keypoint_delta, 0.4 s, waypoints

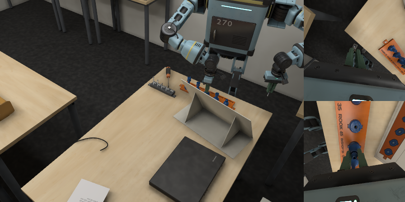R 353 1093 1262, 1 100 -1, -36 0 -93, 20. L 683 1002 1149, -1 100 1, -99 -1 12, 8. Base. Camera 1898, 0 69 73, 100 0 0

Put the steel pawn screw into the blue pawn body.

R500510500494500482508500519 L500500500508500499492500501 B500500500
